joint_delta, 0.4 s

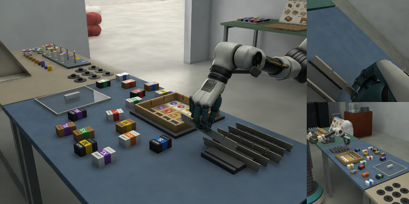R joints 25 21 84 23 -72 -6, 569 -367 84, 1 -2 -100, 100 6 1, 0, tips 16 42 123, 21 57 124, 4 54 122, -10 40 66, -22 39 60. Torso joints 421. Base. Camera 1221 155 499, -60 -70 -38, -76 65 -2

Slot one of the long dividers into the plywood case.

R462651469653554461500t501511495i500495498m501496498r500500500l500500500 B500500500
